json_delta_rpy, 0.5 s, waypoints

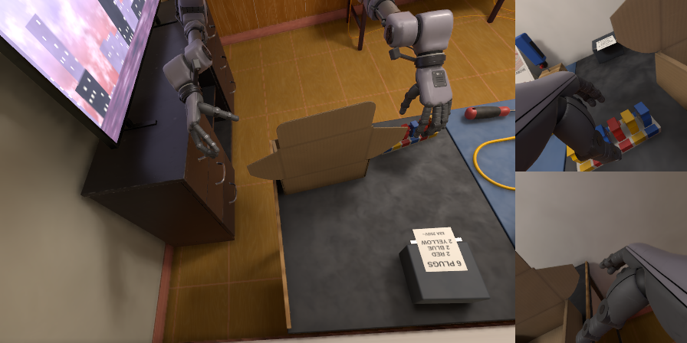R 407 -228 185, 40 75 -53, 89 -46 3, 96, tips 15 -12 123, 26 105 124, 5 106 125, -16 106 122, -40 102 103. L 390 270 86, 10 -20 -97, -99 -15 -7, 77, tips 15 -2 125, 25 -93 127, 5 -96 125, -15 -95 121, -38 -95 107. Base. Camera 870 -55 700, -53 -15 -83, 5 98 -20

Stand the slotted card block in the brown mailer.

{"right": {"position": {"x": -0.1, "y": 0.0, "z": 0.0}, "thumb": {"thumb_x": -0.1, "thumb_y": 0.0, "thumb_z": 0.0}, "index": {"index_x": 0.0, "index_y": -0.1, "index_z": 0.0}, "ring": {"ring_x": 0.0, "ring_y": -0.1, "ring_z": 0.0}}, "left": {"position": {"x": -0.3, "y": 0.2, "z": -54.8}, "rotation": {"roll": 0.0, "pitch": -0.1, "yaw": 0.3}, "grip": 0.65, "thumb": {"thumb_x": 0.0, "thumb_y": -5.6, "thumb_z": -0.2}, "index": {"index_x": -0.3, "index_y": 7.2, "index_z": -1.0}, "middle": {"middle_x": 0.0, "middle_y": 11.0, "middle_z": 0.0}, "ring": {"ring_x": 0.5, "ring_y": 9.6, "ring_z": 0.0}, "little": {"little_x": 1.5, "little_y": 9.1, "little_z": 2.6}}, "base": {"forward": -0.3, "left": 0.4, "turn_left": 0.0}}
